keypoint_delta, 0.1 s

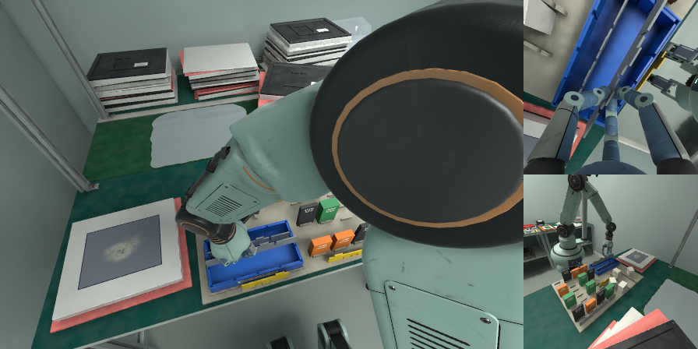R -52 587 245, 18 98 10, 28 5 -96, 0, tips 0 -9 147, 6 4 146, -6 5 146. Base. Camera 1437, 0 75 66, 100 0 0

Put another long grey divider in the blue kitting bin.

R500502501501499494499499502t500512494i488492492m511492492 B500500500
